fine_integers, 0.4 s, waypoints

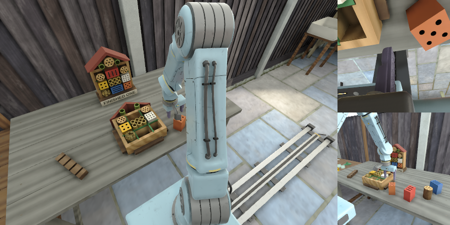R 447 -135 125, 0 0 -100, 3 -100 0, 65. Base. Camera 7 143 715, 57 -35 -74, -53 -85 0
44674,-13475,12540,-31372,-437,21,6477,0,0,0

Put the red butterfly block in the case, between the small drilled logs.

43771,-28989,11330,-31303,2686,-115,6478,0,16,0
